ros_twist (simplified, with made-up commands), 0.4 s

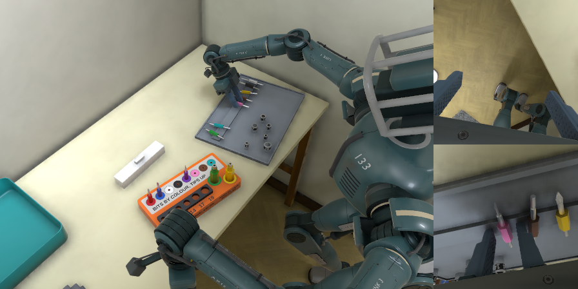R 448 -448 30, -48 16 -86, -32 -95 0, 29. L 490 352 251, 0 0 -100, 26 -97 0, 110. Base. Camera 384 666 1060, 8 -65 -76, -99 -13 1

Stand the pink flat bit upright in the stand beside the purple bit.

right_twist: {linear: {x: 0.000, y: 0.000, z: 0.000}, angular: {x: 0.00, y: 0.00, z: 0.00}}
right_gripper: {position: 0.001}
left_twist: {linear: {x: 0.000, y: 0.000, z: 0.000}, angular: {x: 0.00, y: 0.00, z: 0.00}}
left_gripper: {position: 0.110}
cmd_vel: {linear: {x: 0.000, y: 0.000}, angular: {z: 0.000}}
